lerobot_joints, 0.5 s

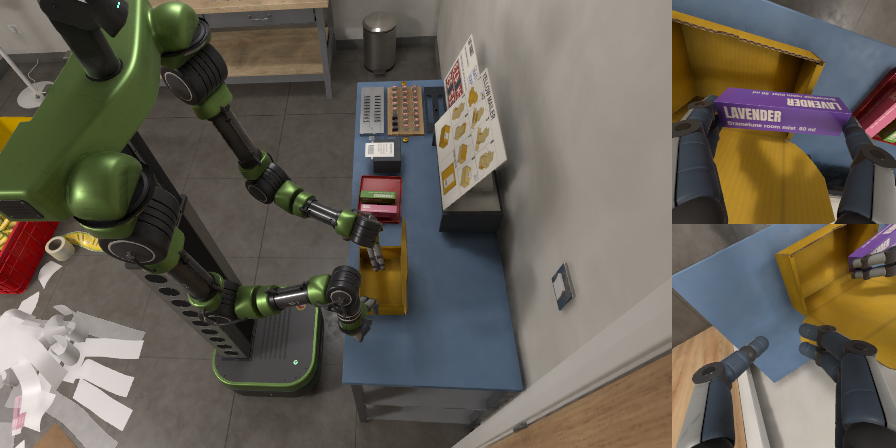R joints 0 -1 115 -20 -108 -74, 496 -212 1020, 31 31 -90, 25 88 40, 33, tips 0 -26 145, 12 24 146, -12 24 146. L joints -29 13 81 -38 -110 -57, 514 68 928, 16 2 -99, -16 99 0, 126, tips 0 73 145, 12 -74 146, -12 -74 146. Torso joints 779. Base. Camera 525 -636 2155, -10 54 -83, 99 5 -9
{"right_j1.pos": -0.3, "right_j2.pos": -0.7, "right_j3.pos": 114.5, "right_j4.pos": -20.2, "right_j5.pos": -108.0, "right_j6.pos": -74.2, "right_grip.pos": 26, "right_thumb_x.pos": 0.0, "right_thumb_y.pos": -25.8, "right_thumb_z.pos": 145.3, "right_index_x.pos": 11.5, "right_index_y.pos": 24.5, "right_index_z.pos": 146.2, "right_middle_x.pos": -11.5, "right_middle_y.pos": 23.8, "right_middle_z.pos": 146.4, "left_j1.pos": -29.2, "left_j2.pos": 13.2, "left_j3.pos": 80.5, "left_j4.pos": -38.3, "left_j5.pos": -110.4, "left_j6.pos": -56.6, "left_grip.pos": 100, "left_thumb_x.pos": 0.0, "left_thumb_y.pos": 73.5, "left_thumb_z.pos": 144.7, "left_index_x.pos": 11.5, "left_index_y.pos": -74.2, "left_index_z.pos": 145.8, "left_middle_x.pos": -11.5, "left_middle_y.pos": -74.2, "left_middle_z.pos": 146.1, "t1.pos": 779.1, "forward.pos": 0.0, "left.pos": 0.0, "turn_left.pos": 0.0}

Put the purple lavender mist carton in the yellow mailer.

{"right_j1.pos": -0.3, "right_j2.pos": -0.8, "right_j3.pos": 114.7, "right_j4.pos": -20.2, "right_j5.pos": -108.1, "right_j6.pos": -74.2, "right_grip.pos": 26, "right_thumb_x.pos": 0.0, "right_thumb_y.pos": -25.9, "right_thumb_z.pos": 145.3, "right_index_x.pos": 11.5, "right_index_y.pos": 24.0, "right_index_z.pos": 146.4, "right_middle_x.pos": -11.5, "right_middle_y.pos": 23.4, "right_middle_z.pos": 146.2, "left_j1.pos": -33.0, "left_j2.pos": 27.2, "left_j3.pos": 59.5, "left_j4.pos": -38.0, "left_j5.pos": -101.9, "left_j6.pos": -56.5, "left_grip.pos": 92, "left_thumb_x.pos": 0.0, "left_thumb_y.pos": 62.9, "left_thumb_z.pos": 147.9, "left_index_x.pos": 11.5, "left_index_y.pos": -64.3, "left_index_z.pos": 149.2, "left_middle_x.pos": -11.5, "left_middle_y.pos": -66.3, "left_middle_z.pos": 148.9, "t1.pos": 779.1, "forward.pos": 0.2, "left.pos": 0.1, "turn_left.pos": 0.0}
